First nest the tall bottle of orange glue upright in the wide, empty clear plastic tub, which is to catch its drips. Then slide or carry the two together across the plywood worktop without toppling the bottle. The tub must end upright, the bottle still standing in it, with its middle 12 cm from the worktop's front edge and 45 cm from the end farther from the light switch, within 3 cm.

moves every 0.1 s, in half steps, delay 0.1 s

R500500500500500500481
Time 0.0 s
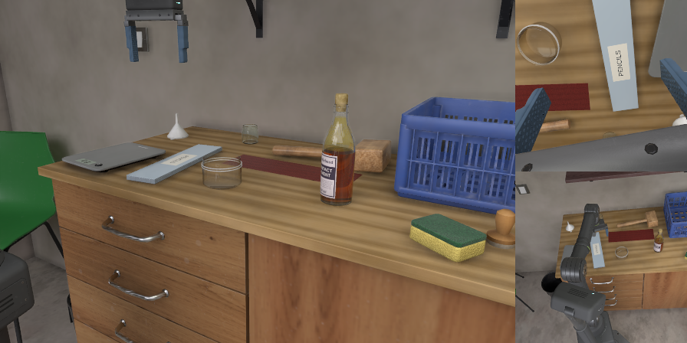C517 R444513489500600500406500534110

R508502496498496499500
R518506491492490498500
R530512484487484494500
R544518478481478492500
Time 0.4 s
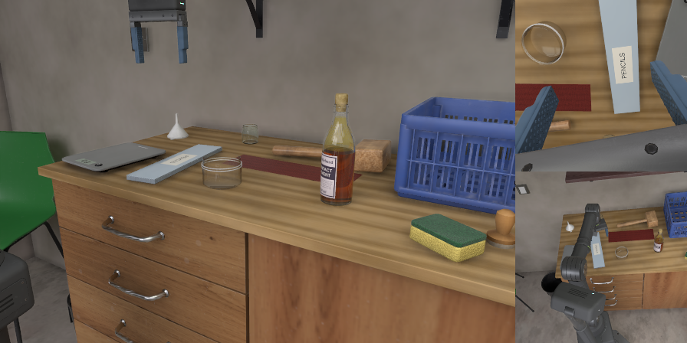C517 R447514488502600496404502529091

R552518474480474492500
R554520473478472491500
R553518472478472489500
R554520475478474489500
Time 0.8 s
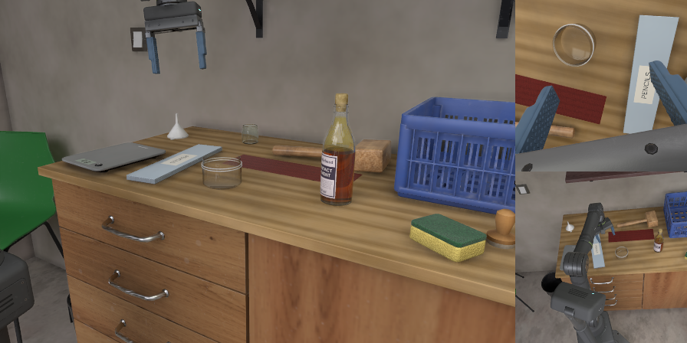C517 R458518482510598482401512509091

R552518474478474489500
R554520475478472491500
R554518475478472491500
R556518475478472489500
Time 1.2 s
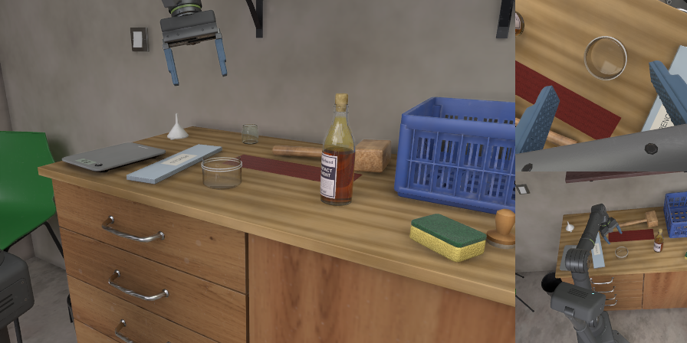C517 R469522477521593470403518486091

R556518475478472489500
R554518475478472489500
R554520475480472492500
R556518475480472492500
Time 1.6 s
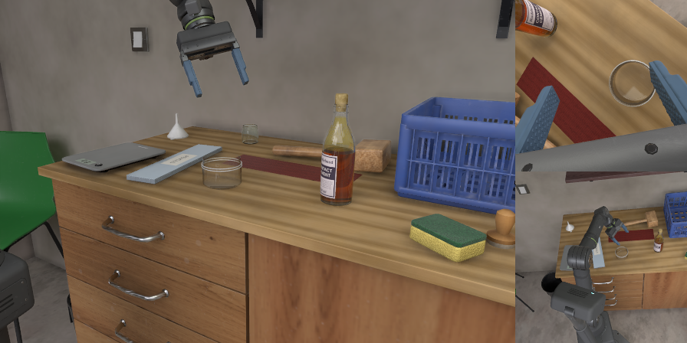C517 R481526471535585462410521463091

R555520477478472489500
R553520479478472489500
R553520479478472489500
R553518479480474490500
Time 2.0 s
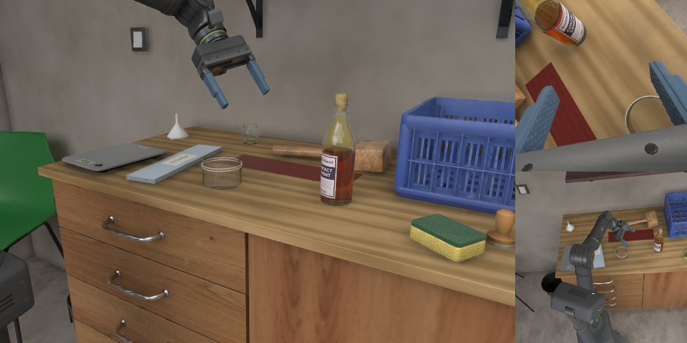C517 R493530466549576457421519442091

R555520479478472491500
R553522479478472491500
R552524481478472489500
R550524480480472490500
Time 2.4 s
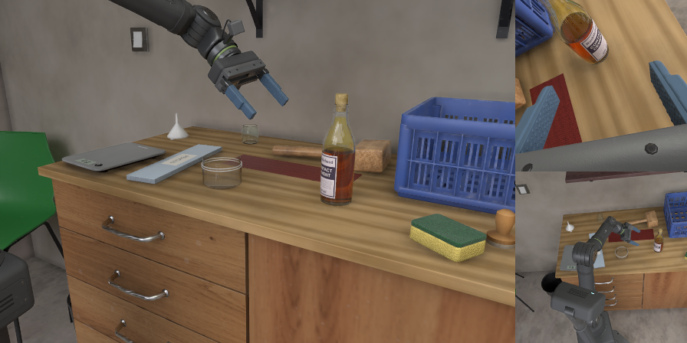C517 R505535462563565458436513424091

R549526484480472490500
R547528483478472489500
R540526485481476492500
R528518490487482494500
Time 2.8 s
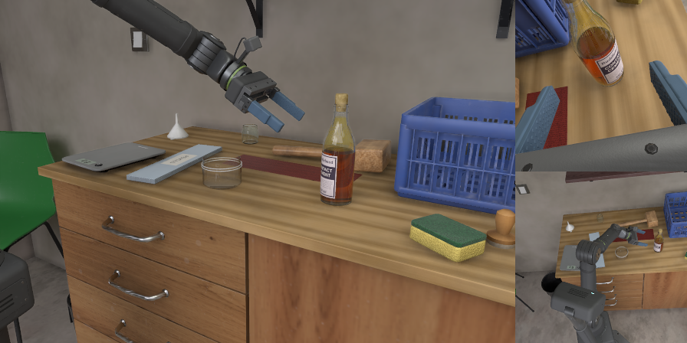C517 R515541458576554463454503411091

R516514495491490495500
hold
hold
hold
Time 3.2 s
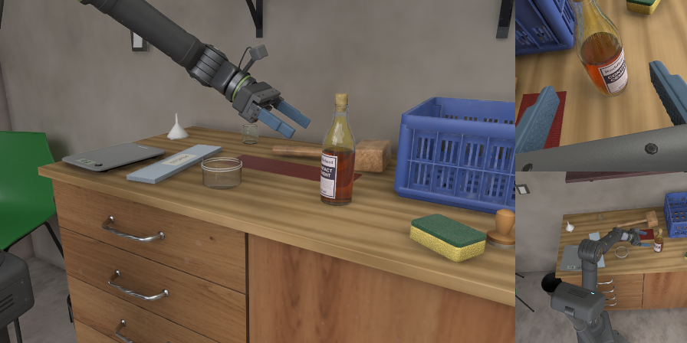C517 R518543457579550465460500408091

R501500498
R508504496
R517510493
R531520487
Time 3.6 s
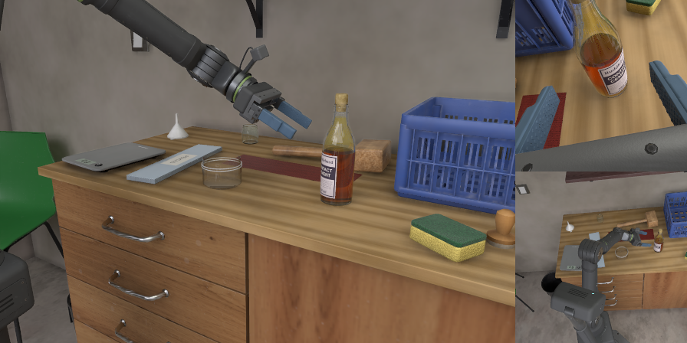C517 R519544456579550465460500408091

R546528481
R555536477
R558538474500500500494
R556536475
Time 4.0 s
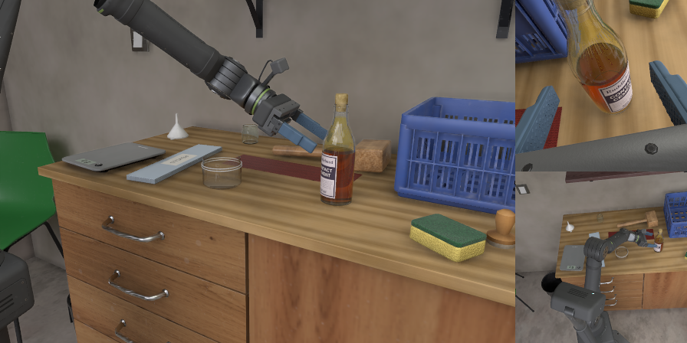C517 R530550452579550465460500409091

R551530478
R536522484
R522516490500498500494
R510506495
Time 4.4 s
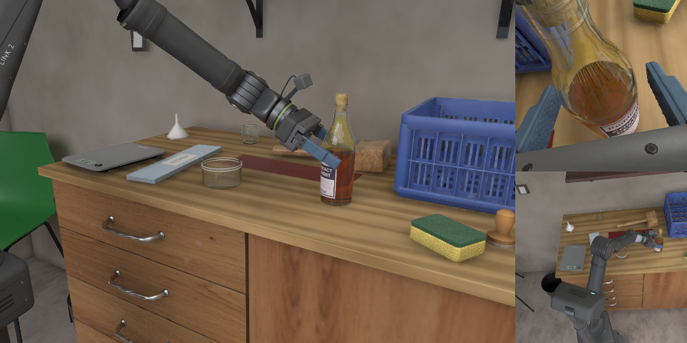C517 R539556448579550465460500408079

R503502499500500500494
hold
R500500500500500500494
hold
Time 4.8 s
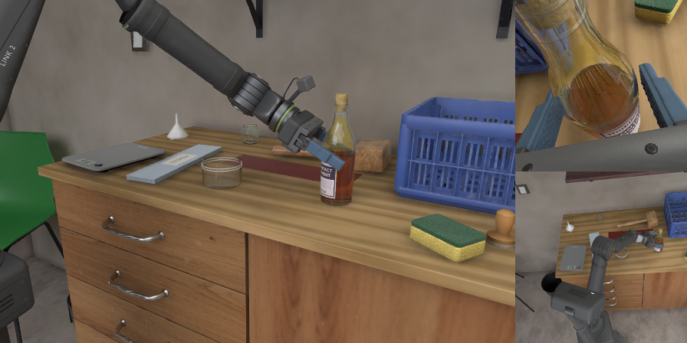C517 R540557447579550465460500408067

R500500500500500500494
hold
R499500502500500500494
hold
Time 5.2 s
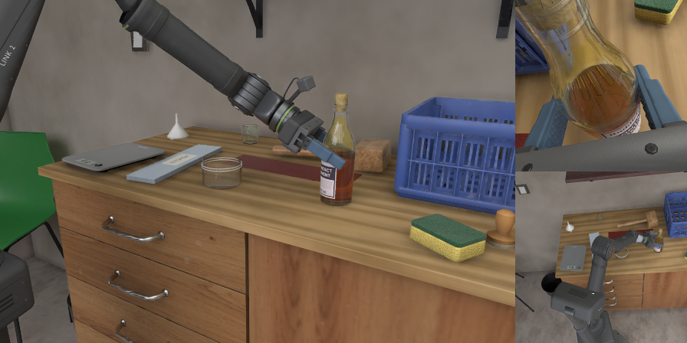C517 R540557447579550465460500408061

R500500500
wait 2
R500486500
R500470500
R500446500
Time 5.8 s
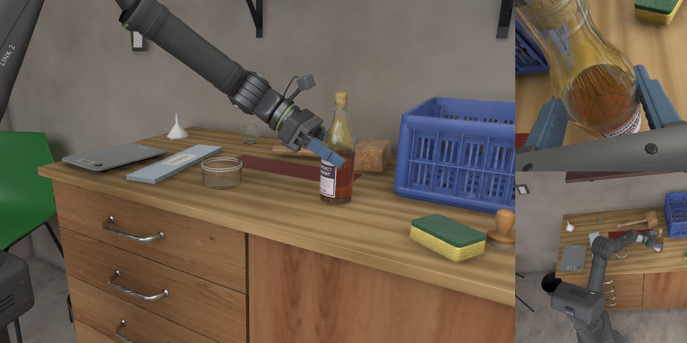C517 R540555447579550465460500408061

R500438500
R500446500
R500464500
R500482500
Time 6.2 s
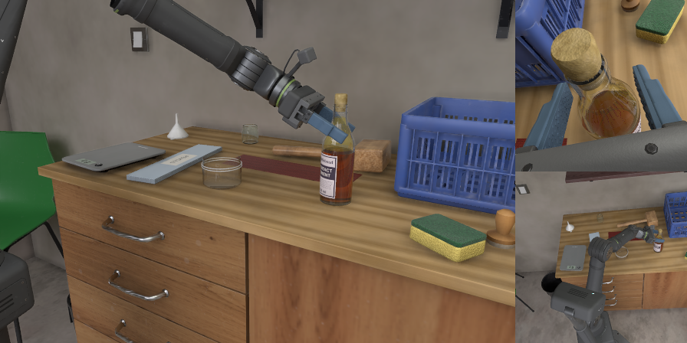C517 R540543447579550465460500408061

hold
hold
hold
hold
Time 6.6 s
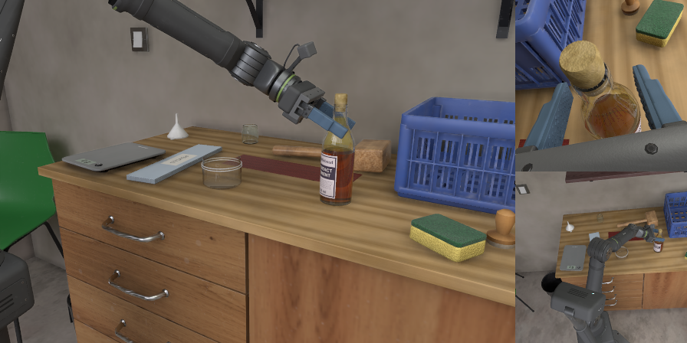C517 R540542447579550465460500408061

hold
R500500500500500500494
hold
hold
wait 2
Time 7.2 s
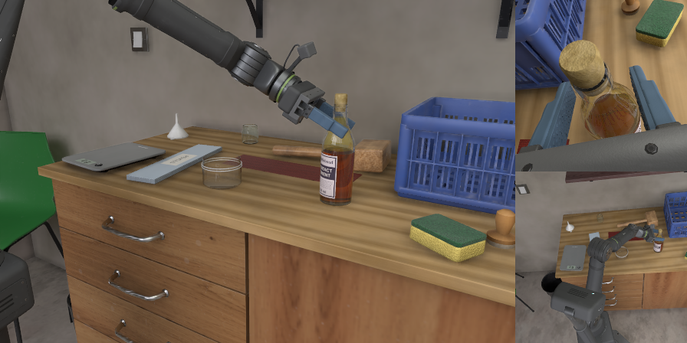C517 R540542447579550465460500408055

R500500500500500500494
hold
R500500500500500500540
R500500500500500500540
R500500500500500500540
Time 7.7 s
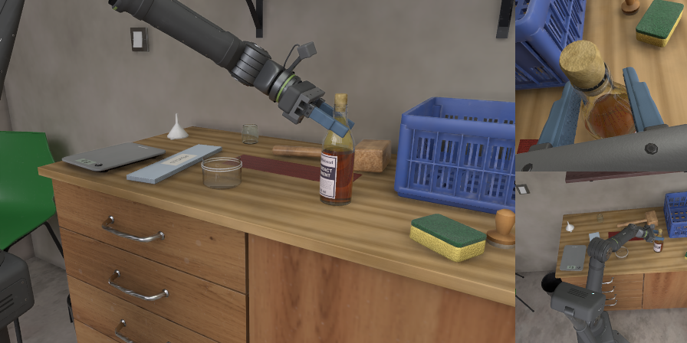C517 R540542447579550465460500408043

R500500500500500500540
R500500500500500500540
R500500500500500500524
hold
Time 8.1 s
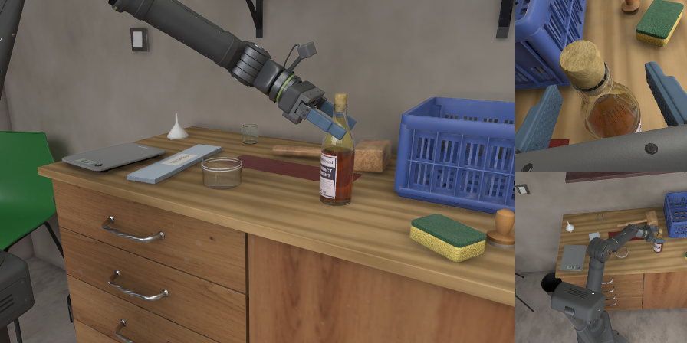C517 R540542447579550465460500408083

hold
hold
hold
R500508500
R500516500
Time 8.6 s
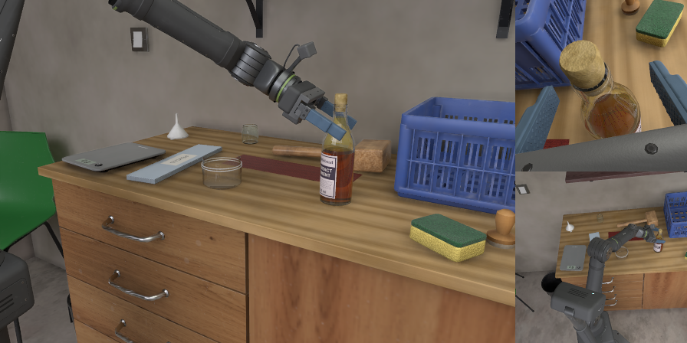C517 R540542447579550465460500408091

R498532499
R498544499500500500494
R500550500
R500546500
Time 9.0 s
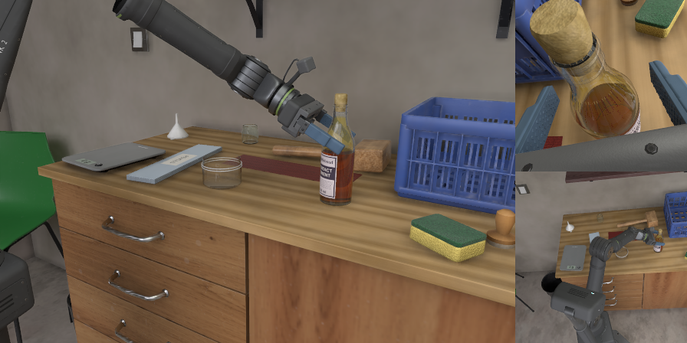C517 R540550447579550465460500408091

R500538500
R498522499500500500494
R498510499
R500504500500500500494
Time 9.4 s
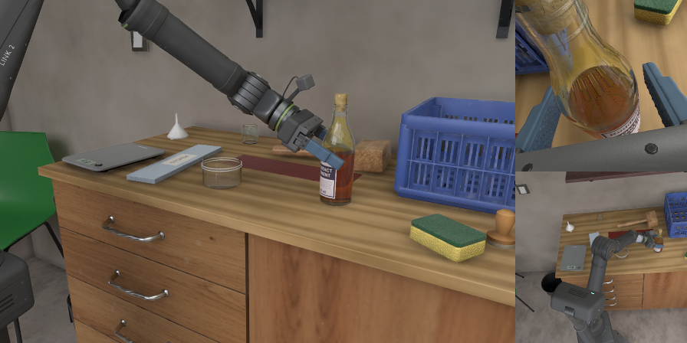C517 R540557447579550465460500408079

hold
R500500500500500500494
R500498500
R500498500500500500494
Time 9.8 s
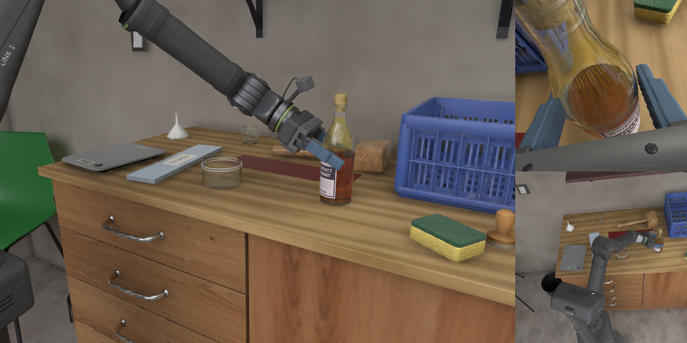C517 R540557447579550465460500408067

hold
R500500500500500500494
hold
hold
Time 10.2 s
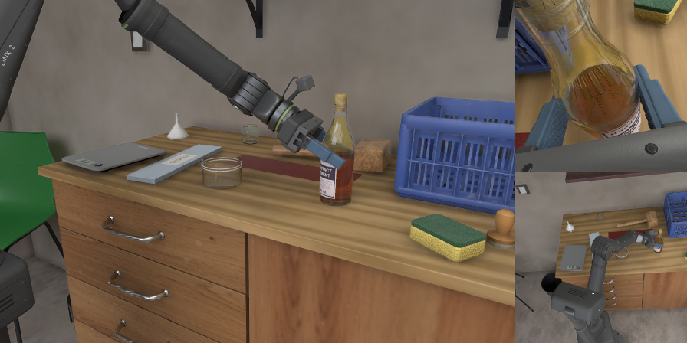C517 R540557447579550465460500408061

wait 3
R500488500
R500472500
R500448500
R499432502
R499436502
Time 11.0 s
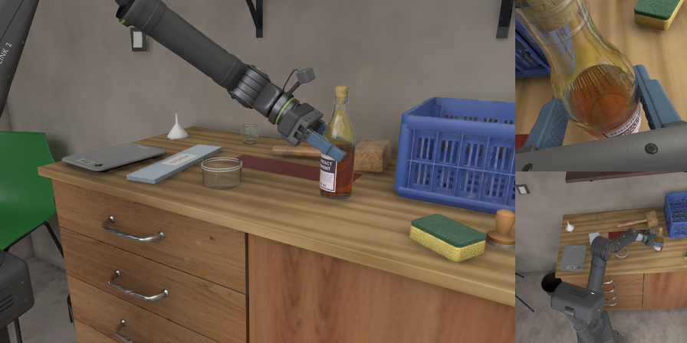C517 R540552447579550465460500408061

R500460500
R500480500
hold
hold
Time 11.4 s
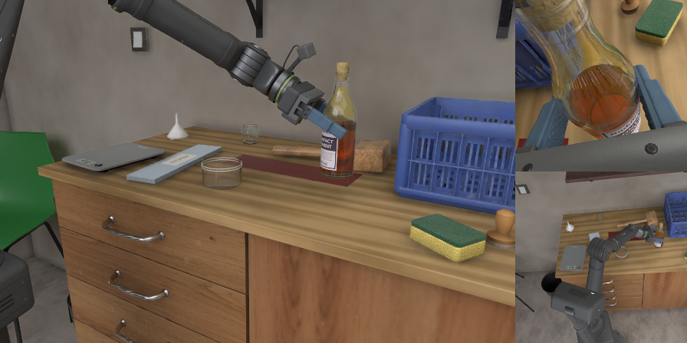C517 R540542447579550465460500408061

hold
R491492503
R478486510
R458478521
R441476528
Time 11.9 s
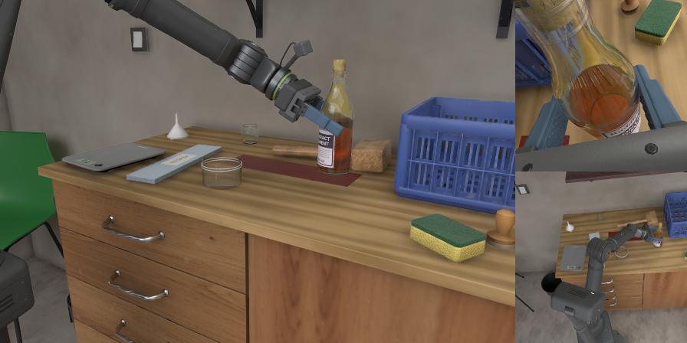C517 R537541449579550465460500408061

R424474537
R414478540
R412482542
R412488542
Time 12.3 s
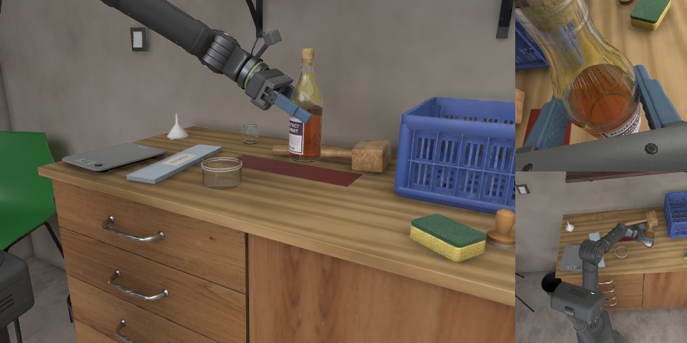C517 R522536456579550465460500408061

R411492544
R411496544
R412500542
R410504541
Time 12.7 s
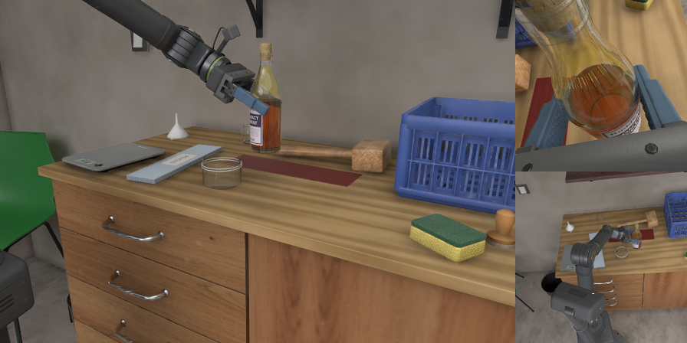C517 R503534465579550465460500408061

R417510539
R426514536
R453514523
R471512514
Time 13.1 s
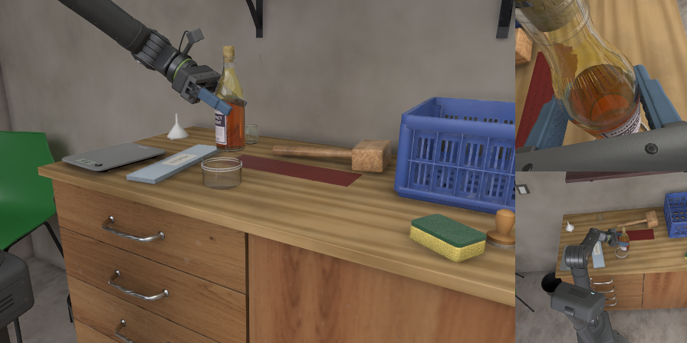C517 R485536473579550465460500408061

R488508505
R495502503
hold
hold
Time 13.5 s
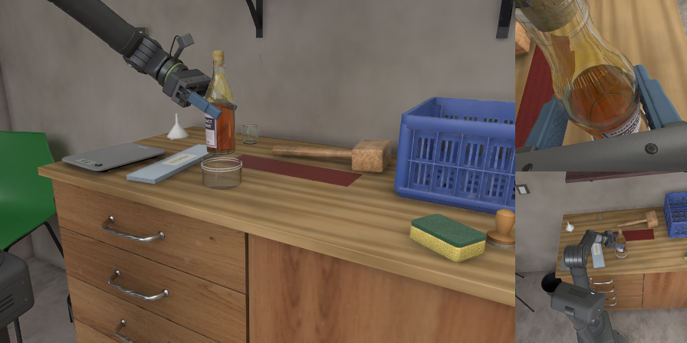C517 R481538475579550465460500408061

R500506500
R502516501
R502530501
R500542500
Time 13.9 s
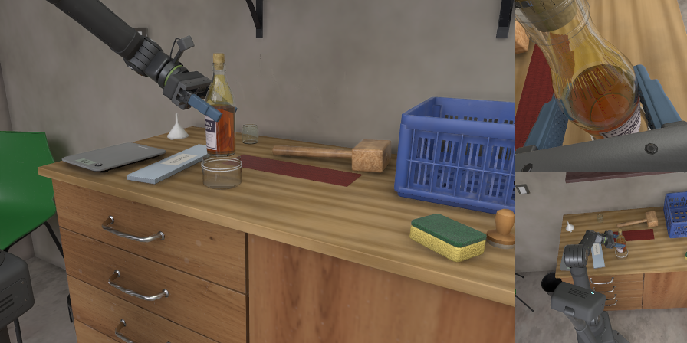C517 R482540475579550465460500408061

R500550500
R498550499
R498542499
R500530500
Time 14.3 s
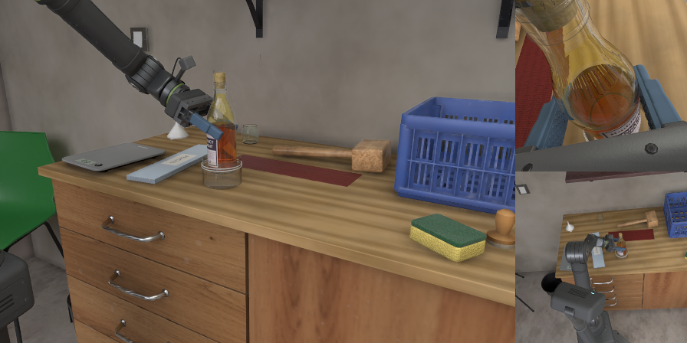C517 R482550475579550465460500408061

R500520500
R498512499
hold
hold
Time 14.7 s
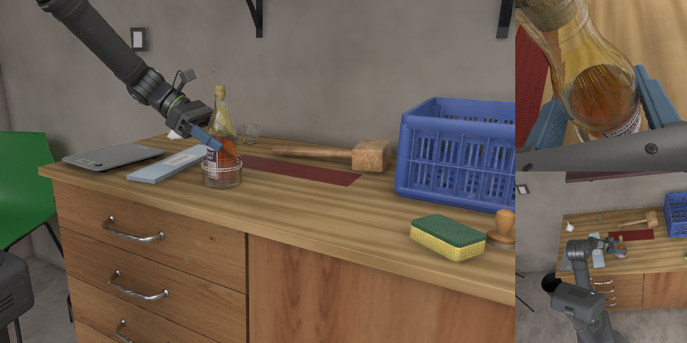C517 R482556475579550465460500408061

hold
R500502500500500500539
hold
hold
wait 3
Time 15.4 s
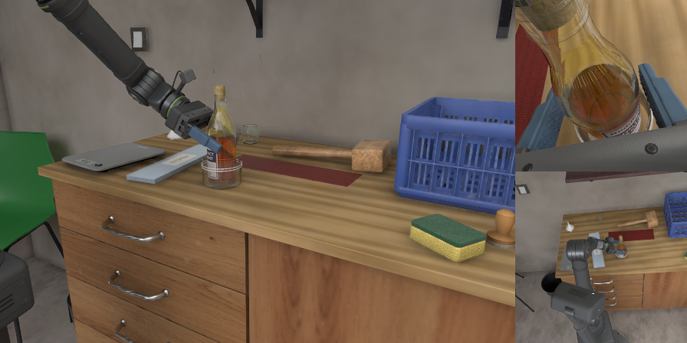C517 R482556475579550465460500408083

hold
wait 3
R500508500
R500518500
R500532500
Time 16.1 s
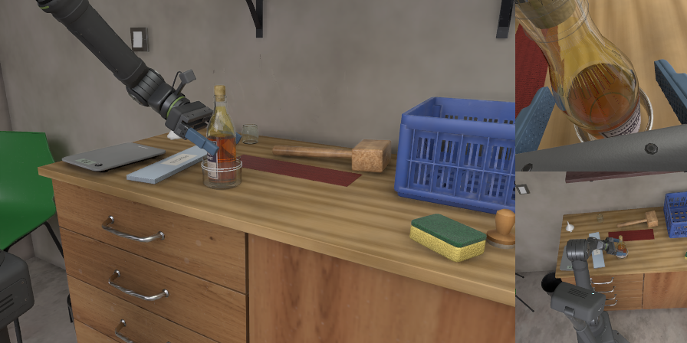C517 R482556475579550465460500408100

R498544499500500500497
R498550499
R500546500
R500538500
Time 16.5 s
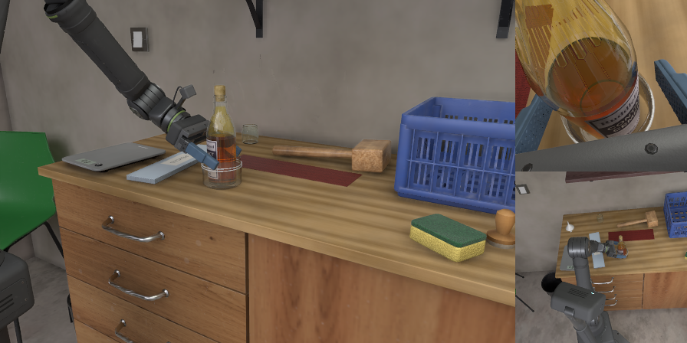C517 R481565475580550465460500408100

R500522500
R499510502500500500497
hold
R500500500500500500497
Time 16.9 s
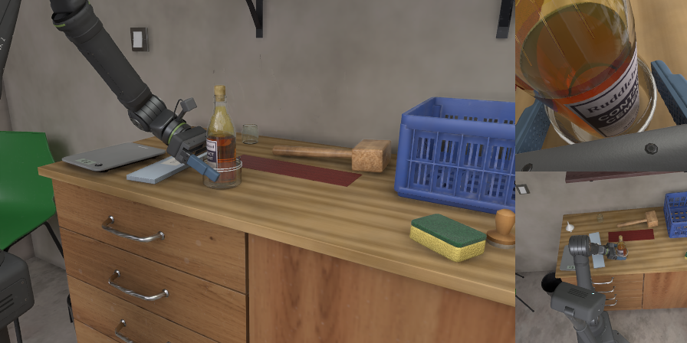C517 R481571475580550465460500408094

hold
R500500500500500500497
hold
R500500500500500500497
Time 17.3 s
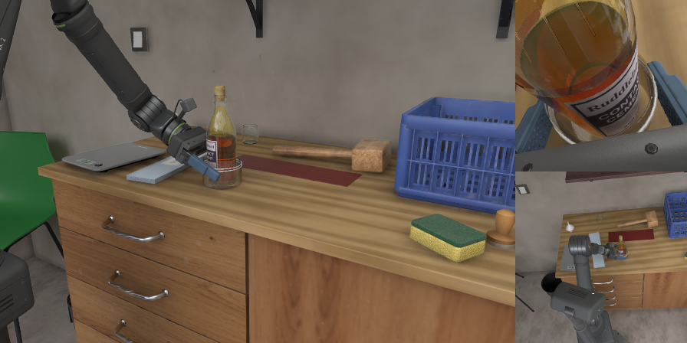C517 R481571475580550465460500408088

hold
R500500500500500500497
hold
R500500500500500500497
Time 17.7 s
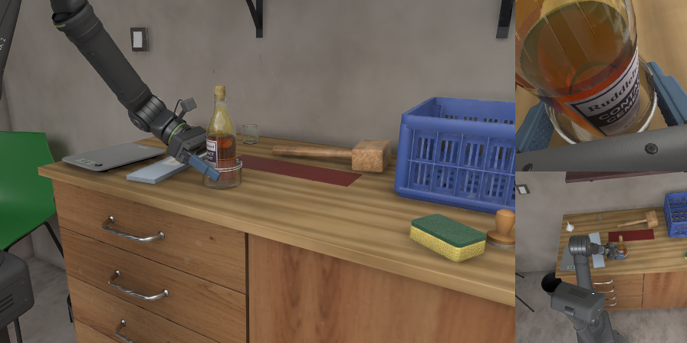C517 R481571475580550465460500408083

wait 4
R500498500
R501492498
R503486497
R508482496
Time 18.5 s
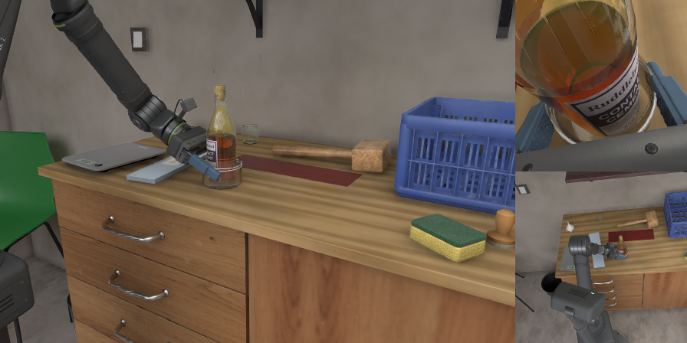C517 R482570475580550465460500408082

R508486496
R505488497
R503492499
hold
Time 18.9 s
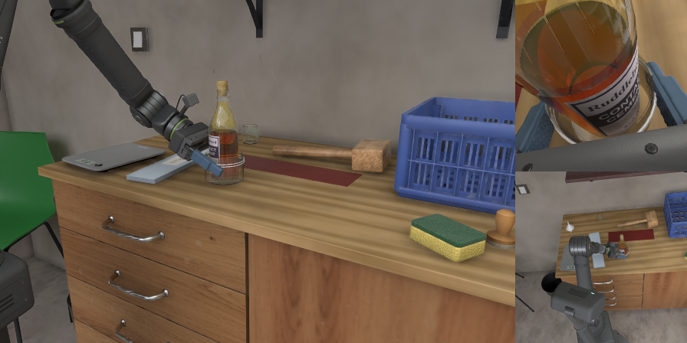C517 R483568474579550465460500408082

R498498499500500500500
R498498499
R500498500
R506498495
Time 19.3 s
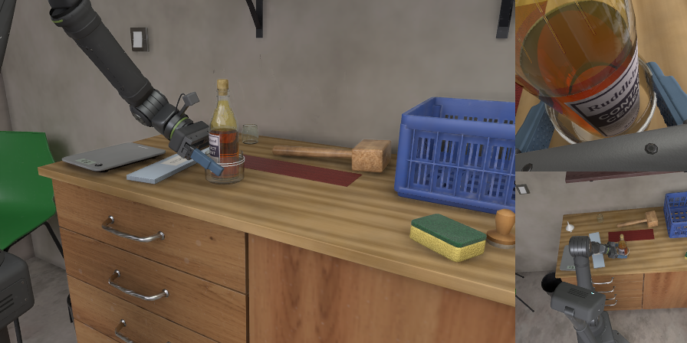C517 R483567474579550465460500408082

R511498491
R522498482
R535498475
R548498467
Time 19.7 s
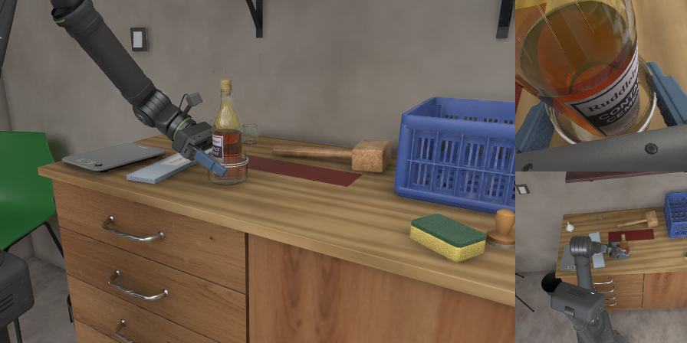C517 R486567472579550465460500408082

R557498457
R566498449
R574496443
R577496442
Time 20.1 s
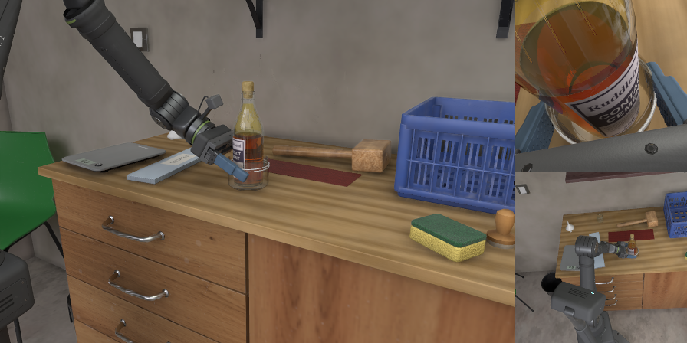C517 R498568463579550465460500408082

R577496442
R578498443
R578496443
R578496443
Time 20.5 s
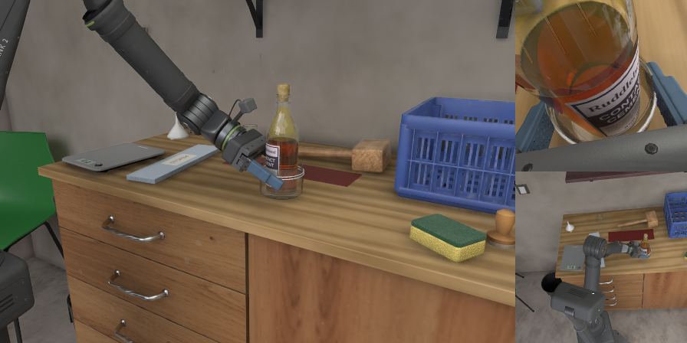C517 R515568450579550465460500408082

R576496444
R575498446
R573496447
R559498458
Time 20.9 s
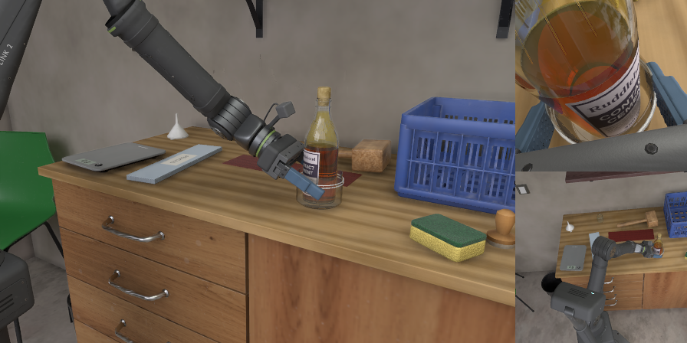C517 R532568438579550465460500408082

R549502465
R535508475
R522508484
R511508491
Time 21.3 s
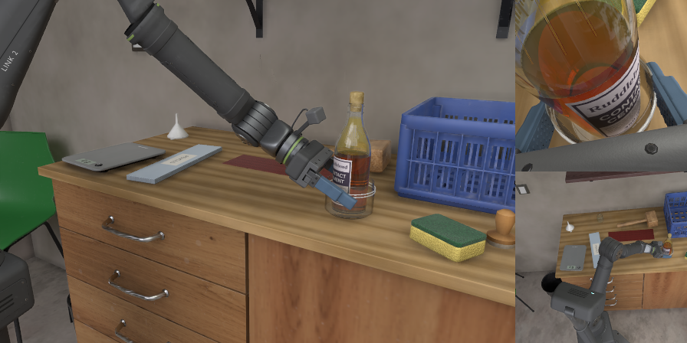C517 R543569430579550465460500408082

R505508497
R500504500
hold
hold
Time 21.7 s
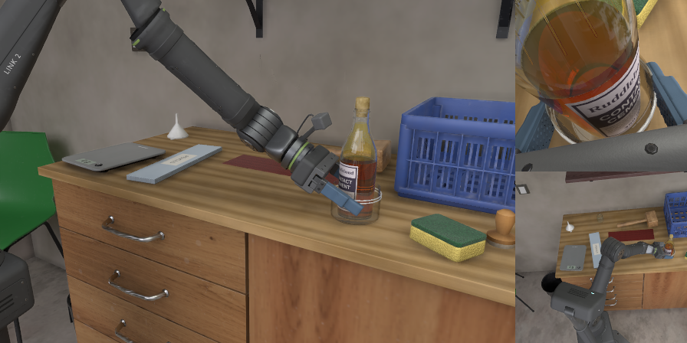C517 R545571428579550465460500408082

R500502500500500500527
hold
hold
hold
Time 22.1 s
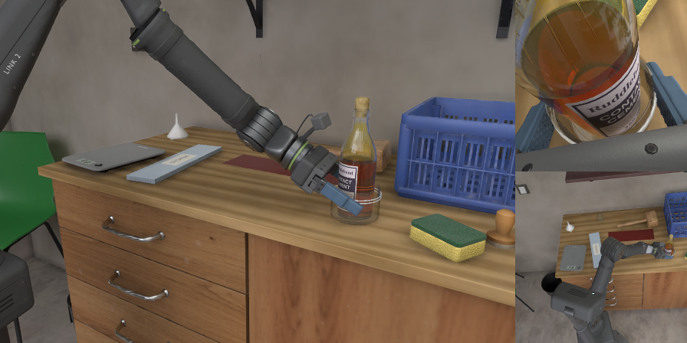C517 R545571428580550465460500408082

hold
R500500500
hold
R492496504
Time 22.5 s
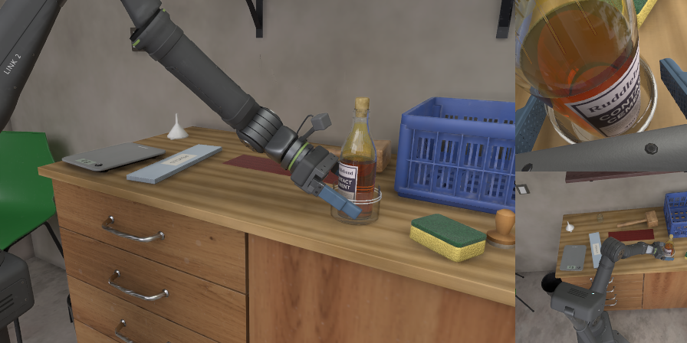C517 R545571428579550465460500408109

R483490507
R471478514
R459468519
R445458523
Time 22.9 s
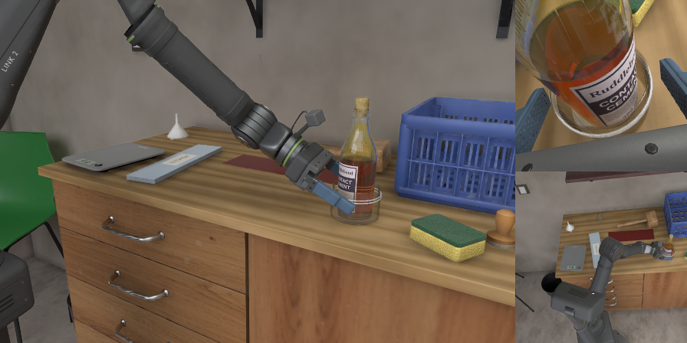C517 R541568430580550465460500408109

R440452525
R437444529
R442444526
R449446522
